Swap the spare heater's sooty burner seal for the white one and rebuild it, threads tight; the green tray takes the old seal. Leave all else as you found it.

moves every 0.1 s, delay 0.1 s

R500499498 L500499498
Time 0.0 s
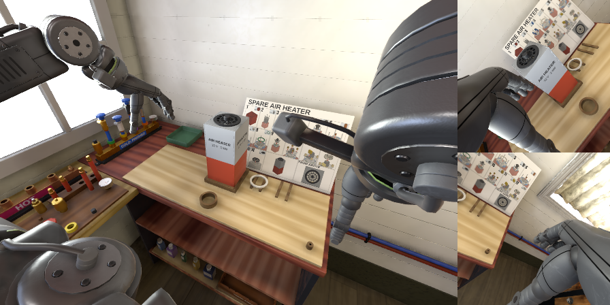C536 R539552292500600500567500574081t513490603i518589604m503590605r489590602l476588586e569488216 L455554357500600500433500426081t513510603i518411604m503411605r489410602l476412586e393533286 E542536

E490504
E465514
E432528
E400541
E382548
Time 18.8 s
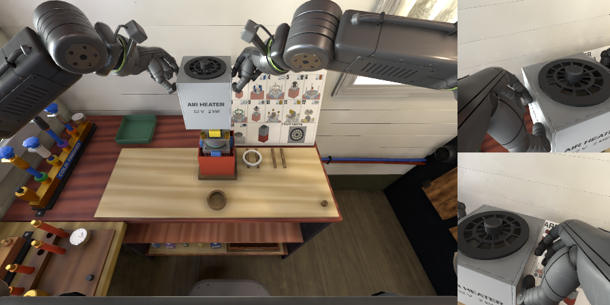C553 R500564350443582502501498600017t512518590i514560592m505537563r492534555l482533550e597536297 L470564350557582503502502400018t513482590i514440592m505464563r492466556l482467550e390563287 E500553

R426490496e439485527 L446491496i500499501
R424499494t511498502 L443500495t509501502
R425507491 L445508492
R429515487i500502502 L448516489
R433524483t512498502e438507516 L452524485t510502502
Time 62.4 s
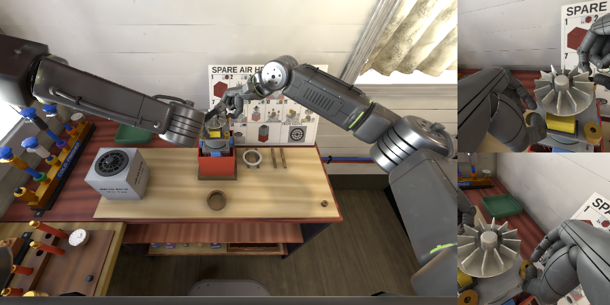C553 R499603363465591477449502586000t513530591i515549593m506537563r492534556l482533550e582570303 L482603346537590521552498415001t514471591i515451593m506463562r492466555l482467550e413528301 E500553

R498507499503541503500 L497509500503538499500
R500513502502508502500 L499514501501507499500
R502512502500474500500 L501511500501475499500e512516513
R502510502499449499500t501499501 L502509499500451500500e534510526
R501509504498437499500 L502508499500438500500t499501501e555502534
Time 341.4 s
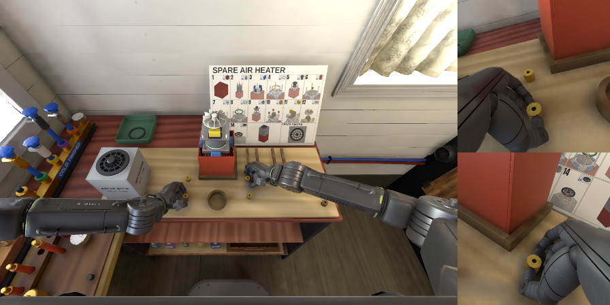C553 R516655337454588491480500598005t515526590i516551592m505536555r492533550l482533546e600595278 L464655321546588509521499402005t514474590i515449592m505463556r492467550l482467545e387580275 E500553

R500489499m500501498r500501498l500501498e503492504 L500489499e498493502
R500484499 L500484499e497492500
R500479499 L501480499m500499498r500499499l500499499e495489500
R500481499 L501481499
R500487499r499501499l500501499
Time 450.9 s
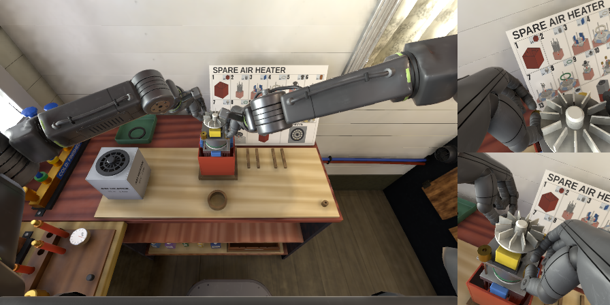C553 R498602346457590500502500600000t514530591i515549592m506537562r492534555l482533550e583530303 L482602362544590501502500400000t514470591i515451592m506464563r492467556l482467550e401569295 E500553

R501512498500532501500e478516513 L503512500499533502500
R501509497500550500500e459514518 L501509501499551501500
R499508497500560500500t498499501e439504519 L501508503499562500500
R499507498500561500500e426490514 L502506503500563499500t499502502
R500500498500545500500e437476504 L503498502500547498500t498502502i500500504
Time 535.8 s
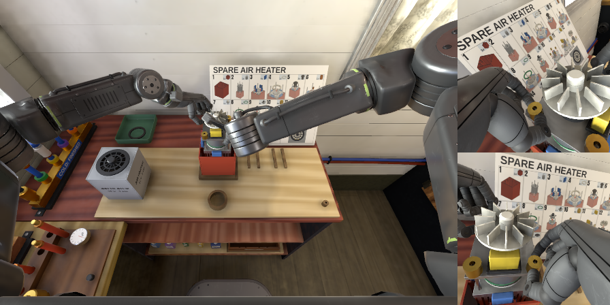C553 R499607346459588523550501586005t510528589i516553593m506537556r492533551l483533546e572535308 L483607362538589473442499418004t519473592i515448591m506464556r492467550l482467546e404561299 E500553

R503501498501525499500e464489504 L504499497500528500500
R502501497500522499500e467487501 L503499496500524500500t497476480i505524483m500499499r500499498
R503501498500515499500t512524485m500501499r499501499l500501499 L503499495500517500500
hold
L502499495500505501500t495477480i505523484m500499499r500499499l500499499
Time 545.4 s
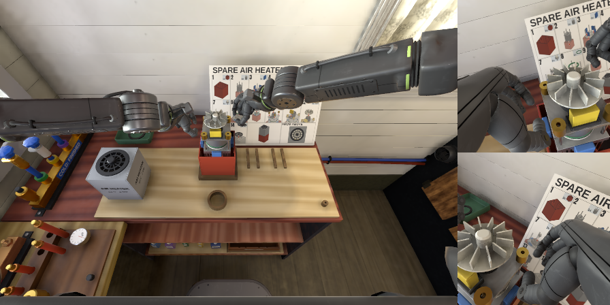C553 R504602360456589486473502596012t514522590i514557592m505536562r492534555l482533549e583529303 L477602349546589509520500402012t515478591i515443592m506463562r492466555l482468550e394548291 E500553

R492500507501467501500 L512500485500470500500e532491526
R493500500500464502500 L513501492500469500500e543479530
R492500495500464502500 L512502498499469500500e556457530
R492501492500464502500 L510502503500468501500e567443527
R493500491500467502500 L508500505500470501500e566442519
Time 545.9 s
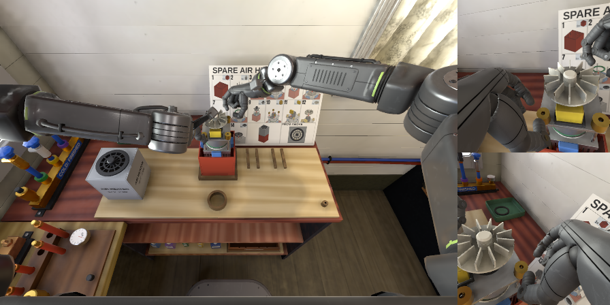C553 R501602364465588469435501576012t514522590i514557592m505536562r492534555l482533549e582550307 L481602344539588526557499418012t515478591i515443592m506463562r492466555l482468550e406543301 E500553

R495500493501477501500 L504499504501479501500e550462511
L502498502500488501500e526479504
L500499500
hold
R499499498500500500500 L499500499500500500500
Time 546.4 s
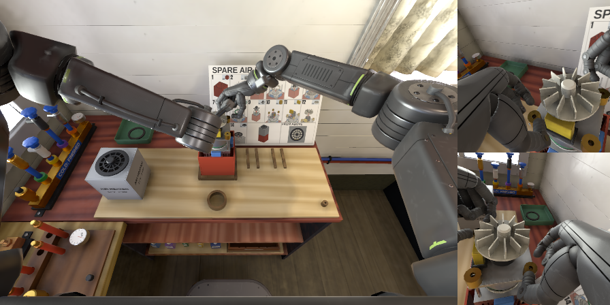C553 R499602362475588460415500553012t514522590i514557592m505536562r492534555l482533549e575555309 L483602346530588536577500436012t515478591i515443592m506463562r492466555l482468550e423528306 E500553

R500499499
hold
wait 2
Le503496500
L499499498e505491499
R500500499 L499499498500501500500e506489498
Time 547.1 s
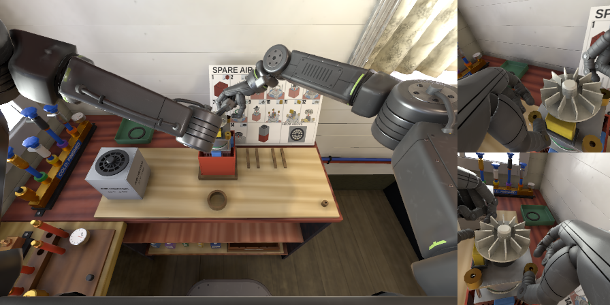C553 R499602362475588460415500553012t514522590i514557592m505536562r492534555l482533549e575556309 L483602346530588536577500436012t515478591i515443592m506463562r492466555l482468550e424528306 E500553

R500502499 L499501498e504493499
R499504499 L500504499e503500501
R499507499 L499507499e503504502
R500510499 L499510499
R500511499 L500511499
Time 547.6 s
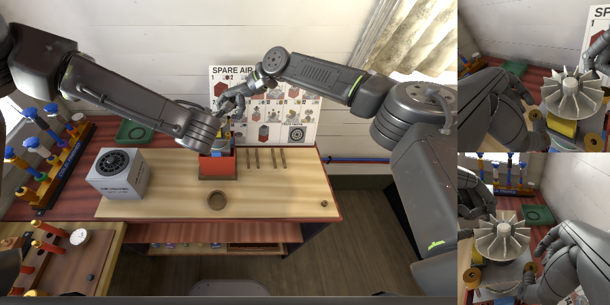C553 R499604362475588460415500553012t514522590i514557592m505536562r492534555l482533549e574556309 L483604346530588536576500436012t515478591i515443592m506463562r492466555l482468550e425526305 E500553

R500510498 L500510499
R500507498 L500507499
hold
hold
hold
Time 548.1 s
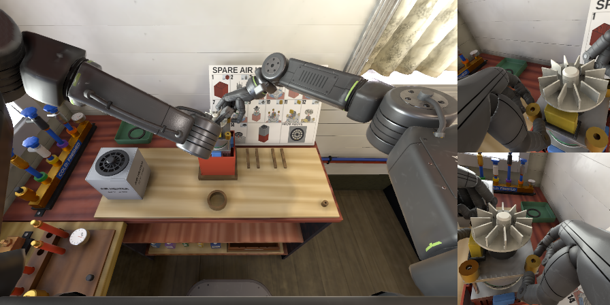C553 R499607362475588460415500553012t514522590i514557592m505536562r492534555l482533549e574558309 L483607346530588536576500436012t515478590i515443592m506463562r492466555l482468550e426528306 E500553

Rt500501500i500499500 Lt500499500i500501500
Rt501505500i501495500 Lt500495500i500505500
Li500505500
Ri500495500 Li500505500
R500499498500501499500t500498500i500497500 L500499499500501500500t500502500i500501499
R500499498500503499500t500507496i501491495m500500499r500500499 L500500499500503500500t501492496i502510494m500500499r500500499
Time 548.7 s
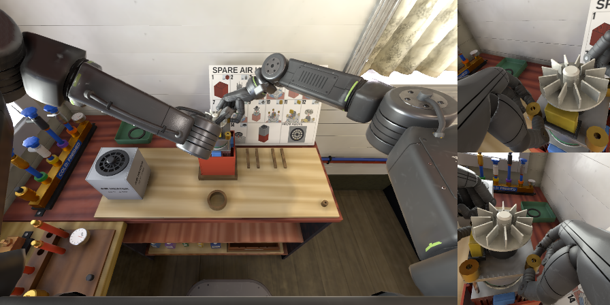C553 R499607362475588460415500553007t515525591i515553592m505536562r492534555l482533549e574558309 L483607346530588536576500435007t514475591i515447592m506463562r492466555l482468550e426528306 E500553

R500500498500510500500t502518490i504482488m500500497r500500497l501500498 L500500499500509500500t502482490i504519487m500500497r500500497l500499498
R501499498500518500500t504525484i506477482 L500499499500516500500t504475484i506523482l501500498
R501499498501526500500t504524485m500500497 L500499499500523500500m500500497e471504491
R501499499501531500500t505525484i506476482m500500497r500500498l501500498 L500499499500528500500t504475484i506524482m500500497r500500498l501500498e462514489
R501500499501533500500t505525484i506476481r500500498 L500499499500530500500r500500498e457522487
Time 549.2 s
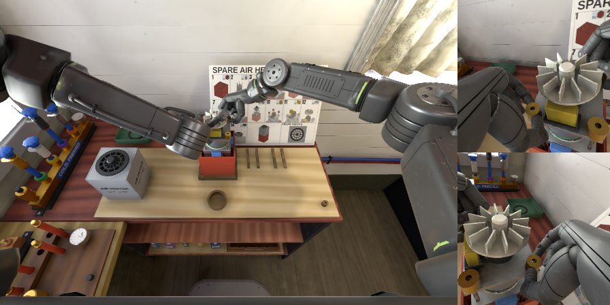C553 R499607362468589466428501570005t513527589i515552592m505536559r492534552l482533548e579556308 L483607346536589529563500423005t514473590i515448591m506463559r492466552l483468548e421528305 E500553

R501500499500534500500m500500497r500500498l500500498 L500499499501530500500t504476483i506525481m500500497r500500498l500500498e456526485
R501500499500531501500r500500498l500500498 L500500500501528499500r500500498l500500498e460527484
R502500499500528501500e480445499 L500500500501525499500e467522484
R502501498500525501500t509524485i505476479m500500498r500500498l500501498e480459499 L500500500500523500500m500500498r500499498l500499498
R502501498499523500500 L500500500500522500500
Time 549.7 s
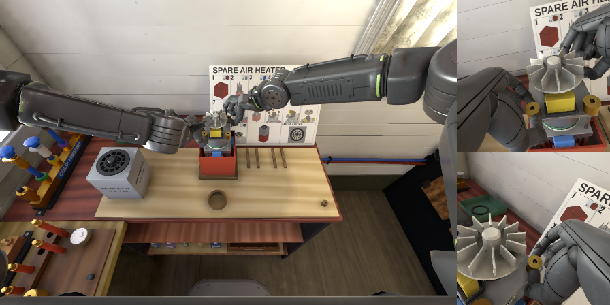C553 R499607363457589483464500593004t510527589i516552593m505536555r492534550l482533545e580537307 L483607346545588514529500404005t514472590i515447592m506463555r492466550l482467545e406537300 E500553

R502501499500521500500 L500499500500519500500
R502500500500516500500t510523486i505475478m500501499r500501499l500501499 L500499500500513500500m500499498r500499499l500499499
hold
L501499499
hold
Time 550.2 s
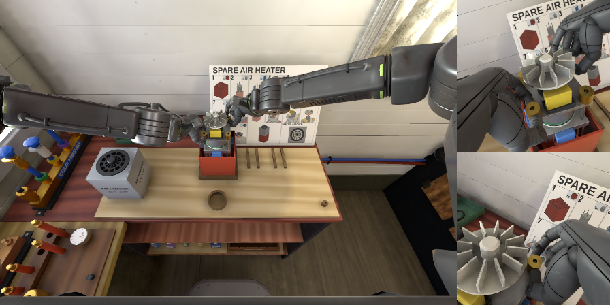C553 R499607362454588492485500599004t509528589i516552593m505537553r492535548l482535543e580535306 L483608346547588504509500400005t514472590i515447592m506462552r492465548l482466543e401537296 E500553

Rt511523486r499501499 Lr499499499l500499500
Rt511521488i504476479 Lt504478486i505524482
Rt505510496i501488493r500501500 Lt502489495i502512494r500500499
R501500500t500499500i500501500r501499501 L501500499t500501500i500501500r501501501l500501500
R501500500501499500500 L500500499500499500500i500499500
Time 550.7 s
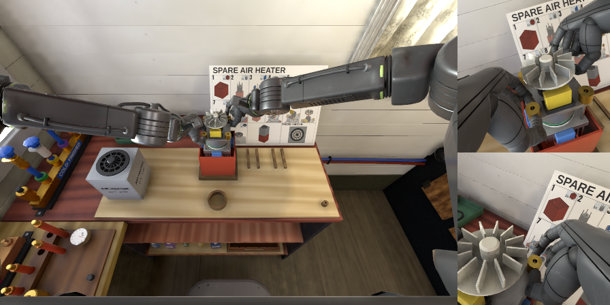C553 R499607362454588493485500599004t509528589i516552593m505537553r492536547l482535543e580535306 L483607346547588504509500400005t513472590i515447592m506462552r491464547l482465543e401537296 E500553

R500500500501497500500t500498500i500502500 L500500498500497500500t500502500i500498500
R500501500500491500500t500497500i500503500e496498501 L500499498500491500500t500502500i500497500
R500501500499484499500t499496500i500504500e494496501 L501499498500485500500t500504500i499496500
R500500500500477499500t502496501i499504499m500499504r500500502l500499503 L501500498500479500500t500504500i499496500
R499498501501471500500t504498502m500500505r499499505 L501500498500473500500i499499499m500501504r500500502l500500502
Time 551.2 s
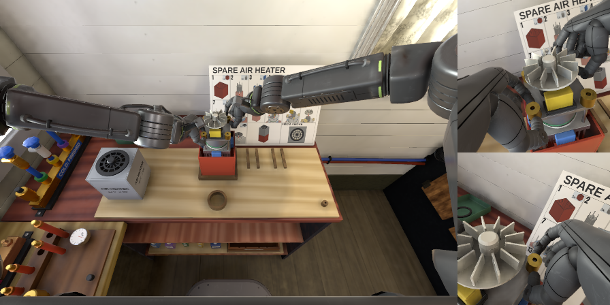C553 R499608362456589487474501597010t509524589i516556593m505537553r492534548l482535543e579535306 L483607345546588509519500402011t513476590i515443593m506462552r492465548l481466543e401538296 E500553

R499498501501466501500i499501499m500500505l500498505 L501499498500469500500m500502506r499501504l501501503
R500498500500462501500t503500501i499500499m500500505 L502499498500467500500t501501500m500501507r499501503l501502503e530504519
R502499499500459502500t502500500m500499504r500500502l500500502 L502500498500465501500t501500500m499500505r500502503l501501504e537498521
R501498498500461502500t502500500r500500502l501500501 L501500498500467501500m499500504r500501503e540489519
R499498497500472503500m500500502l501500501 L500500498501477501500
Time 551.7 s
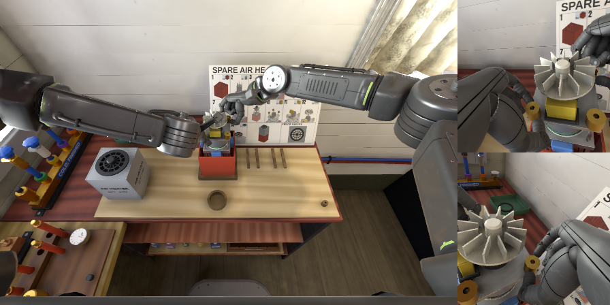C553 R499608363467589468433502574012t513522591i514557592m505536561r492533553l482533548e581552307 L483607346538588527559499419013t514478590i514443592m505463560r492467552l482467547e410540303 E500553

R499499497 Lm500500502l500500502
R499499497r500500501l500500501 Lr500500501
Rl500500501 L500499499500498500500
Ri500499500 L500499499r500499501
hold
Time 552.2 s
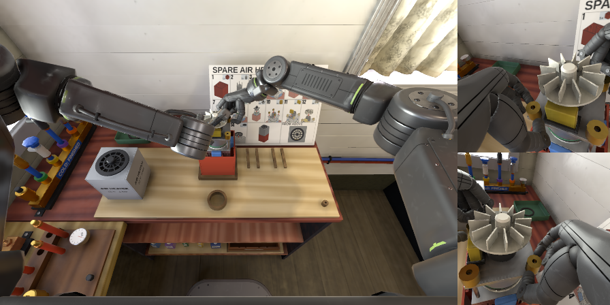C553 R499607362471588462420500560012t514522591i514557592m505537562r492533555l482533550e577558308 L483607346533588533571500429012t514478590i514443592m505464562r492467555l482467550e418537306 E500553

hold
hold
R500499499500501499500t500504500i500496500 L500500499500501500500t500496500i500504500
R501499499500502499500t500505500i500495500 L499500499500502500500t500495500i500505500
hold
Rt500501500i501495500 L499499499500502500500i501505500
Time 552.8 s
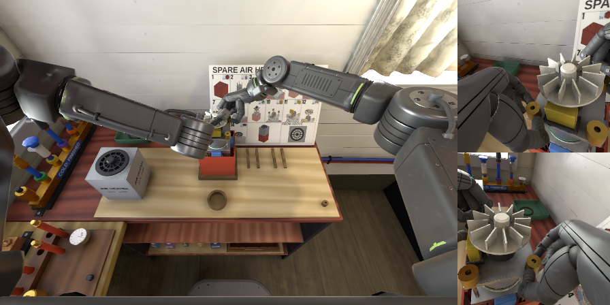C553 R499607362472588462421500561007t514525591i515553592m505537562r492533555l482533550e577558308 L483607346533588533570500429007t514475590i515446592m505464562r492466555l482467550e418537306 E500553

R500499498501501500500t500503498i501495498 Lt500499499i501505498
R500500498501503500500t501514492i503485491m500500498r500501498l500500498 L500499500500503500500t501487493i503515491m500500498r500500498l500500499
R500500498500509500500t503524484i505478482m500500497r500500497 L500499499500508500500t503477485i505522483m500500497l501500498e495498497
R501499498500516500500t504525483i505476480l501500498 L501499499501515500500t504475483i505523481r500500497
R501499498500523500500t504527482i505475479m500500497r500500498l501501498 L500498500501521500500t505475483i504525480m500500497l501500498
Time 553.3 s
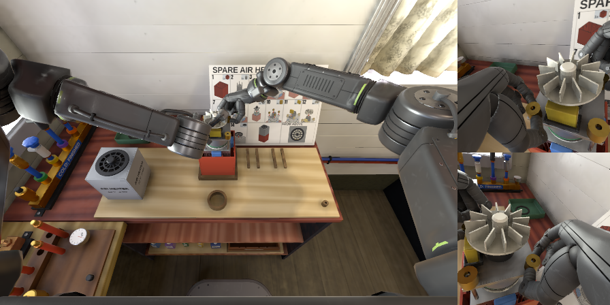C553 R499608362470588464425500566005t514526590i516552592m505537560r492534553l482533548e578557308 L483608346535589530566500425005t513473590i516448592m505463560r492466554l482467548e416537305 E500553

R501499499501528500500i505474479m500500497r500500498 L500499500500525500500t506474482m500500497r500500498l500500498
R501500499501530500500t506526482r500500498l500500498 L500499500500526500500i506526479r500500498l500500498e474505486
R501500499500531500500i506474478m500500497r500500498l500500498 L500499500500527500500m500500497r500500498l500500498
R501500499500530501500e490452499 L501499500500527500500
R501501498500529501500t508525483m500500498r500500498l500500498e491466499 L501499500500526500500t504474480m500500498r500500498l500499498
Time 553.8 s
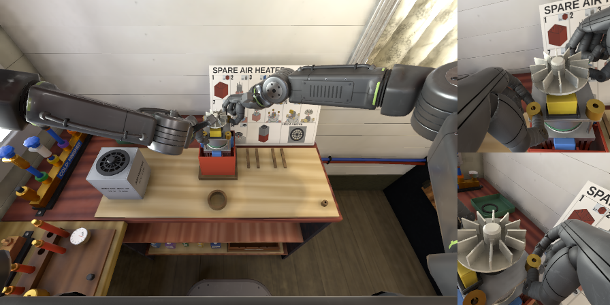C553 R499607363459589479455501589004t511528589i516552592m505537556r492534551l482533545e583546307 L483608346543588517537500407005t516473591i515448592m505463556r492466551l482467546e407537301 E500553

R502501498500526501500m500500498r500500498l500501498e499491499 L502499500500524500500m500500498r500500498
R502500498500523501500 L502499499500521499500t501475480i506525481m500499498
R502500499501517500500 L503499499500515499500
R502500500501510500500i506473477m500501499r500501499l500501499 Lr500499499l500499499
L503499499500503500500
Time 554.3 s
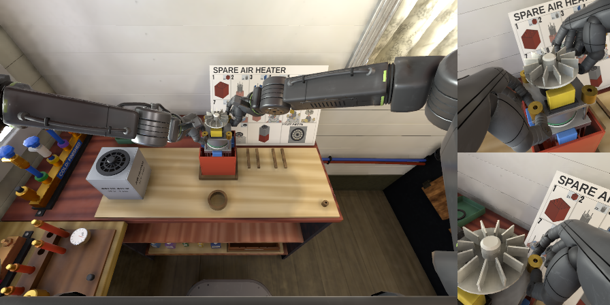C553 R499607362454588493485500599003t508529588i516553593m505537554r492534548l482534543e583540306 L483607346547588504509500400005t519473592i515448591m505463553r492466549l482466544e401537296 E500553

hold
Rt513523485i506473476r500501499 Li506524483r499499499
hold
Rt507513494i502484490 L503499498t498486491i503514493
R500501500t499500500i500499500r500499501 L502499498t501500500i500501500r501501500
R500501500500500500500t500499500i500501500 L502499498499499500500t500501500i500499500
R500500500500498500500t499498500i499503500 L502499498499498500500t501502500i500498500
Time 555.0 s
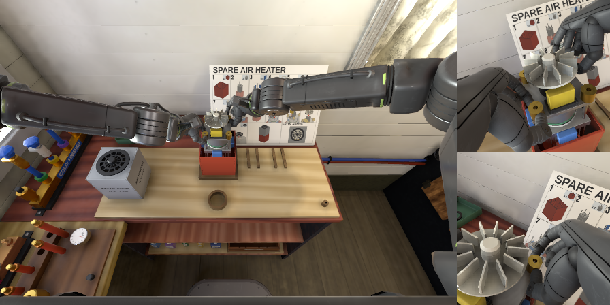C553 R499607362454588494486500599004t507529588i516552593m505538553r492535547l482535543e583540306 L483607346547588504508500400006t519474592i515448592m505462553r491465547l482465543e401537296 E500553

R501501500500491500500t500498500i500503500 L501499498500492500500t501502499i500498499
R501500499500481499500t500497500i500503499e496496501 L500499498500483501500t501503500i500498500
R500499500500473499500t501496500i499504499m500499502r500500501l500500501e502514501 L500500498500474500500t498505500i500496500m500501503r499500503l500500502
R499498501500466500500t504496501i499502499m500499505r500500503l500499503e507542501 L501500498500468500500t496503499i499497500m500501506r500501503l500501503
R499498501500462501500t506497502m500499506r500499503l500498505 L501500498500465500500t496501499i500499500m500501506r500500506l501502503
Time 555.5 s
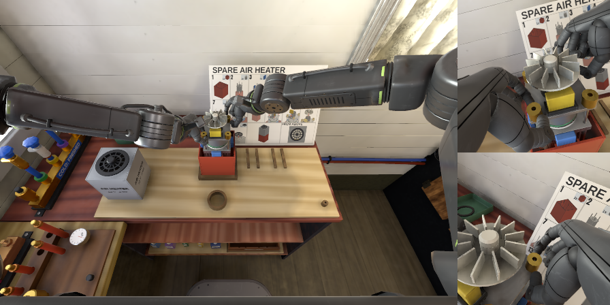C553 R499608362456589486471501596009t507525588i516557593m505537553r492534548l482535543e582540306 L483607346546588510522500403012t520478592i515445591m505463554r492466548l482465543e402538297 E500553

R501499500500458502500m500500505r500500505l500499503 L502500498500463501500t497499499m500500505r500500504l500501504
R500499499500455502500i499499499m500500504l501498503 L502500498500461501500t498499500m500500504r500500503e545495523
R499499498500457502500t502500500m500500503r500500503l501499503 L501499497500463501500r499500502l500500503e553477520
R499498497500470502500t501500500r500500502 L500499498501474501500e543473513
Lr500500502
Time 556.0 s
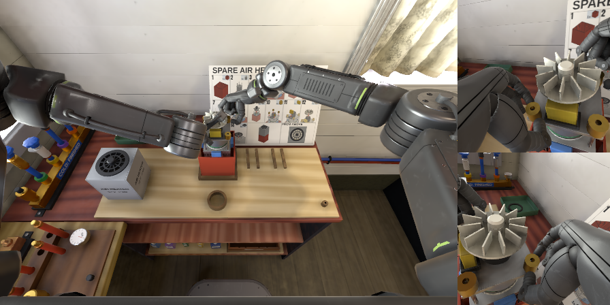C553 R499608363471589464425502566012t513522590i514557591m505536561r492534554l482532548e578559308 L483608346535588530567499426012t515478591i515443591m505464562r492466554l482467549e416538305 E500553

R500499497501494501500m500500501 Lr500500501
R499499498501498500500 L500499499500498500500
Lt500499499
hold
Rt501501500i500499500 Lt500498500i500501500
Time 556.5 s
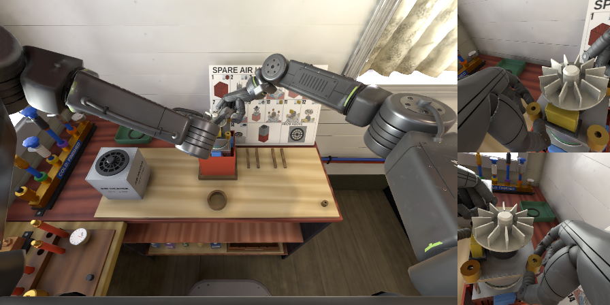C553 R499607362475588461416500554012t514522590i514557591m505536562r492534555l482532550e575561309 L483607346531588535575500434012t514478591i515443591m505464562r492466555l482467550e423533307 E500553

Rt501505500i501495500 L500499499500499500500t500495500i500505500
R500499499500499500500
Ri500495500 Li500505500e504496500
Rt500501500i499500500 Lt500500499i500501500
R500500499500500500500t500505497i501493496m500500499 Lt501490495i502512494m500500499r500500499l500500499e505494500
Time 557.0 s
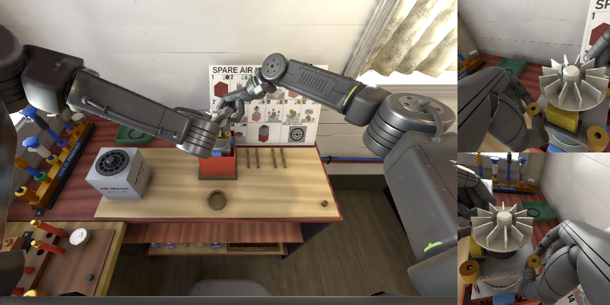C553 R499607362475588460416500554006t515526591i515553592m505536562r492534555l482532550e574561309 L483607346530588536576500435006t514474591i515447592m505464562r492466555l482467550e423532307 E500553

R500500499500501500500t502516491i504483489m500500498r500500498l500501498 L500500499500501500500t503480488i505520486m500500497r500500497l500500498
R500500499500507500500t504524484i506476482m500500497l500500498 L500500499500507500500t504475483i506524480l501500498
R501499499500516500500t504525484m500500497r500500497 L500500499500514500500m500500497l501500498
R501500499500524500500t504526482i506475481m500500497l501500498 L501499500500521500500t504474482i507526479m500500497r500500498l501499498
R502500499500530500500i506475480m500500497r500500498 L501499500500526500500r500500498e470506489
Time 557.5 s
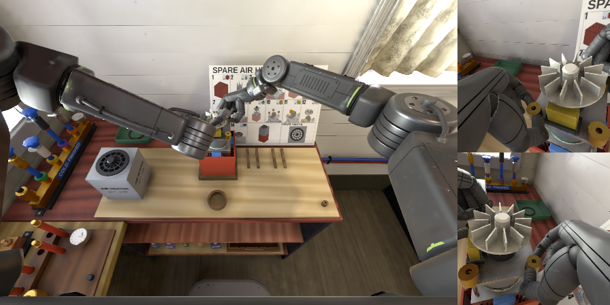C553 R499607362472588463421501561005t514526590i515552592m505536559r492534552l482533548e576561309 L483607346534588533570500429005t515473590i515448592m505464559r492467553l483467547e422531306 E500553

R502500499500533500500r500500498l501501498 L501499501500529500500m500500497r500500498l500500498e461514486
R502501499501535500500i506474478m500500497r499500498l500500498 L502500501500531500500t502475481r500500498l500500498e459522485
R502501499501535500500 L502500501500531500500
R501501498500533501500m500500498r500500498l500500498 L503499500501531500500m500500498r500500498l500500498
R502501497500530501500 L504499500501529499500
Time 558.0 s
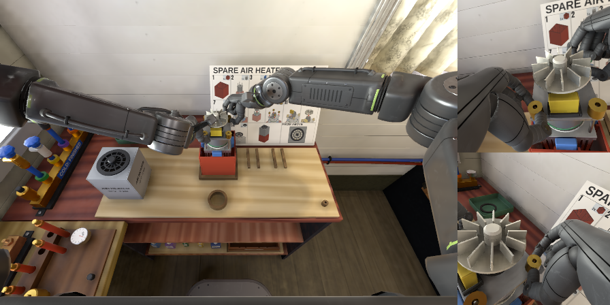C553 R500608363459589480457501590004t510528589i516552592m505536555r492533550l482533545e585550306 L483608346543589517537500407004t520472591i515448591m505464555r492467550l482466545e409536301 E500553

R502501497500527501500t510524484m500501498r500501498l500501499e495481500 L504499500500526499500
R502500498500520501500 L504499499500520499500t497476480i506526481m500499499r500499499l500499499
R502500499501513501500
hold
R502501501500503500500
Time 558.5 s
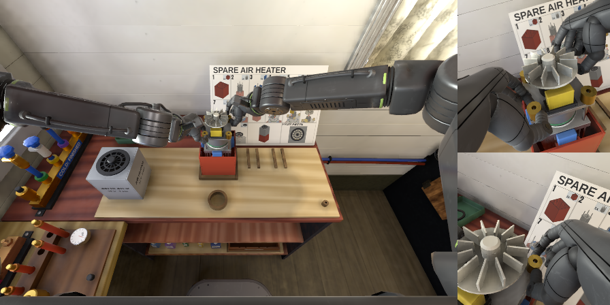C553 R499607362454588493484500599003t508529588i516552593m505537553r492534548l482534544e584542306 L483608346547588505510501401004t521471591i515448591m505463553r492466548l482466543e402536296 E500553

Lt496477481r500499499l500499500
hold
Lt498480484i506525481
R502501501t509516492i503481486r500501500 Lt499486491i504518489
R501501501t502504499i500495498r500501500 L499499498t500496498i501505498
Rt500499500i500501500r500499500 L498499498499499500500t500501500i500499500
R500501500500499500500t500498500i500502500r500499500 L498499498499498500500t501501500
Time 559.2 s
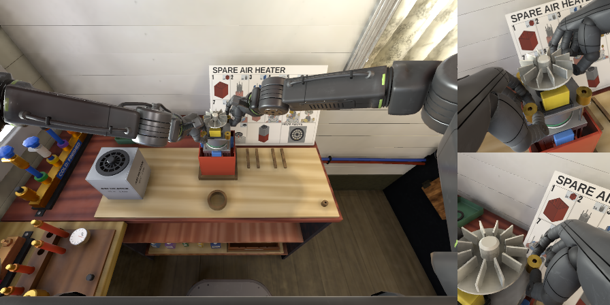C553 R499607363454588493485500599004t508528588i516552593m505537553r492535548l482534544e583542306 L484607346547588505508501400003t517470591i515448592m505463553r492465547l482465543e402536296 E500553

R500501500500494500500t499498500i500503500 L498500499500494500500t501502500i500498500
R499501499500484499500t499497500i500503500 L499499499500486500500t500502499i500498499
R499499500500475499500t499496500i500504500e496502502 L500500498500477500500t498507500i499495499m500500502r500500501l500501502
R499498501500468500500t501497500m500500501r500500501l500500501e504530501 L500500497500470500500t497507500i499496500m500500505r500501503
R499497501501464501500t504498501i499501499m500499505r500500502l500499503 L501499497500467500500t497505500i500499501m500501506l501502505
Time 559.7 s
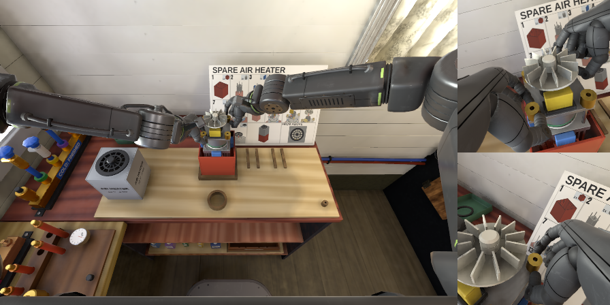C553 R499608362456589486472501596009t508525588i516556593m505537553r492534548l482534544e582540306 L483607346546588510521500402009t518474591i515444591m505463553r492465547l482465543e402537297 E500553

R501499500500460501500t505499502m500499506r500501504 L502499498500465501500t498501500m500501506r500501506l500501502e532503520
R501499499500457501500m500499506r500500503 L502499498500463501500i500502500m500500504
R499499498500459502500r500500503l500500501 L502500498500465501500t499499500m500500503l500500501e545490520
R499498497500470502500t501500500m500500503r500499503l500500501 L501500498500474500500r500500502e537486514
Rt501500500i499500500r500500502l500500501
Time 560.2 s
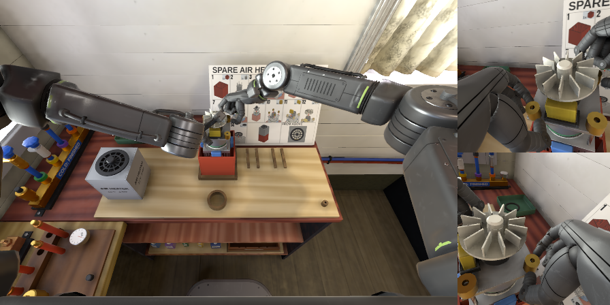C553 R499608363470589465427502569012t512522590i515557592m505536560r492534552l482533547e579558308 L483607346536588529564499423013t515479591i514443592m505463561r492466554l482466547e414538304 E500553

Rt501500500r500500502l500500501 Lr500500501l500500501
Rt501500500l500500501 Ll500500501
Rm500500501l501500503 Ll501501502
Rt501500500i500499499r500500501 Li500501500
Rt501505500i501495500 L499499499500501500500t501495500i501505500
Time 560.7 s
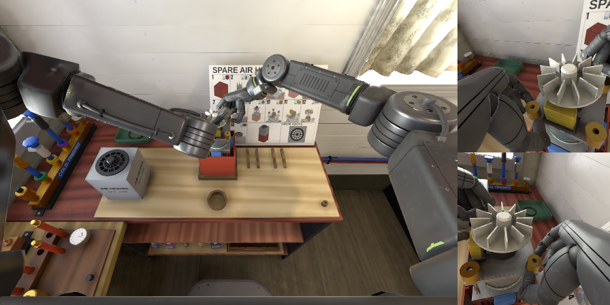C553 R499607362474588461418501557012t514522590i514557592m505536562r492534555l482533548e576560309 L483607346532588534573500432012t514478591i514443592m505464562r492466555l482467549e420535306 E500553

R500499499500502500500 L499499500500502500500l500500501
Ri500495500 Lt500495500i500505500
Rt500501500i500497500 Li500500499
R500500499501501500500t501508496i502490495m500501499r500500499l500500499 L500500499501501500500t500502499i500501499
R500500498501502500500t502518489i504481487m500500497r500500497l500500498 L500500499501502500500t501492495i502512494m500500499r500500499l500500499
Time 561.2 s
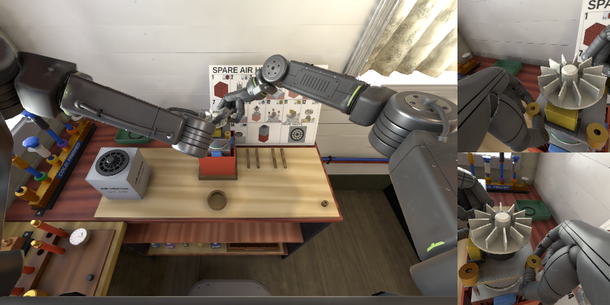C553 R499607362473588462419501559006t514525591i515553592m505536562r492534555l483533550e576560308 L483607346533588533572499431006t515474591i515447592m505464562r492466555l482467550e420535306 E500553

R500500498500507500500t504524484i506477481 L499500499500506500500t502482489i504520487m500500497r500500497l500500498
R501499498500514500500m500500497l500500498 L500499499500513500500t503476485i506524482l501500498
R501499498500522500500t504526483i505475480m500500497r500500498l500500498 L500499499500519500500m500500497l501500498
R501500499500528500500r500500498 L500499499500525500500t503476484i506525482m500500497r500500498l501500498
R501500499500531500500m500500497r500500498l501500498 L500499500500527500500t502476483r500500498e470507486
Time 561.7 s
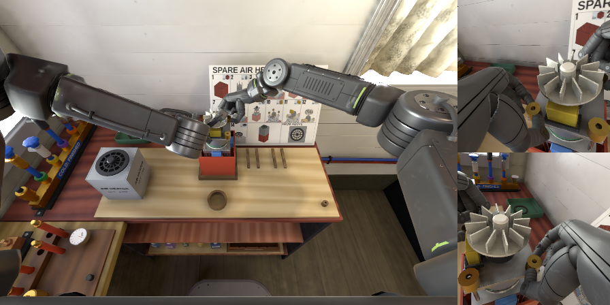C553 R499607362469589466427501568005t513527590i515552592m505536558r492534552l482533548e580558307 L483607346536588530564500423005t516473590i515448591m505464559r492466553l483467548e416535305 E500553

R501500499501532500500r500500498 L501499500500529500500m500500497r500500498l500500498e466516484
R501501499501532501500 L501499501500529500500i506525481r500500498l500500498
R502501499500531501500t509524485i505474478m500500498r500500498l500500498 L501499501501529500500
R502501499500529501500 L502499500501527500500t498477481m500500498r499500498l500499498
R503501499500526501500 L502499500500524500500
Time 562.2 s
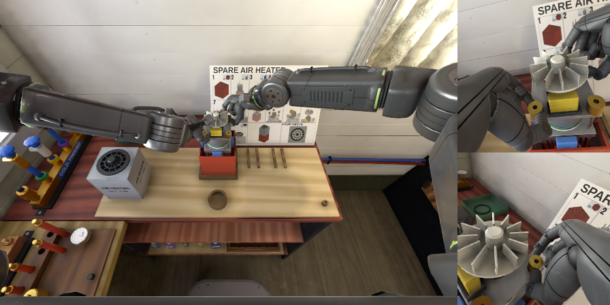C553 R499607363458589482463500593003t508528588i516552593m505536555r492534550l483533545e584545306 L483608347544588514530500405004t520472591i515448591m505464555r492466550l483467545e405538299 E500553

R503500500501521501500m500501499r499501499l500501499 L503498499500518499500
L503498499500511499500i506525482m500499499r500499499l500499499
Rt514523487i505475477m500501499l500501499
hold
Rr500501499l500501499
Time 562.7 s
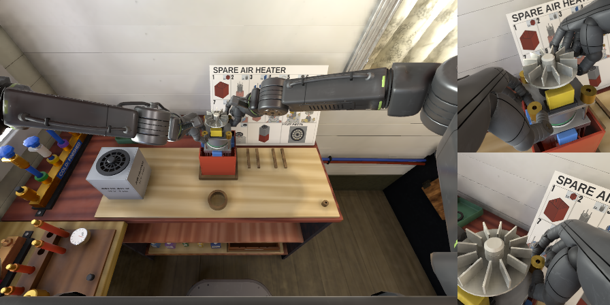C553 R499607362453588494486500599003t506529588i516551593m505537553r492534548l482534544e584543306 L483607346547588504508501400004t522472591i515448591m505463553r492466548l482466543e401538296 E500553

Lt495478482i506524483r500499499l500499499
Rt511517492i503480484 Lt496483488i504519489
R503501501500501499500t503505499i500493497 L501499498t498495497i501506498r499500500l500501500
Rt500499500i500501500r500499501l500499501 L501499498499500500500t500501500i500499500r500501501l500501501
R503501501500499499500t500498500i500502500 L501500498499498500500t500501500
R503501501500495500500t500498500i500503500 L500500498499495500500t501502499i500498499
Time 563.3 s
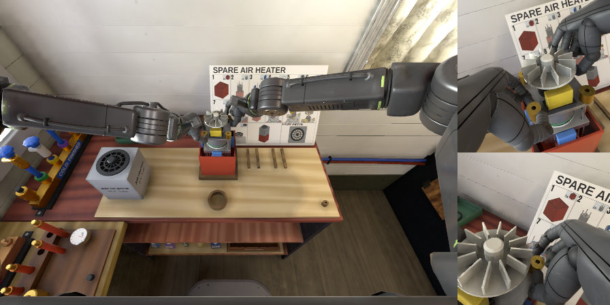C553 R499607362454588494487500599004t506528588i516552594m505538553r492535548l482535543e584542306 L483607346547588504507500400005t521473592i515447591m505463553r491466548l481466543e400538296 E500553

R501500499500486500500t499497500i500503500 L500499498500487500500t501503500i500498500
R500499500500477500500t501495501i499506499m500499502r500500501l501500501 L500499497500479500500t499506500i499495500m500500502r500500501l501500501
R499498501500469499500t505497502i499504499m500499505r500500502l500500501e501517501 L500499498500472500500t495505500m500500505r500500503l501501503
R499498502501465500500t506498502i498502498m500499506r500501504l501499505 L501500498500467500500t494503499r500501503
R500498501500461501500t506499502i499499499m500499506r500500503l500499504 L502500498500465500500t495500499i500501500m500500505r500500505e532504521
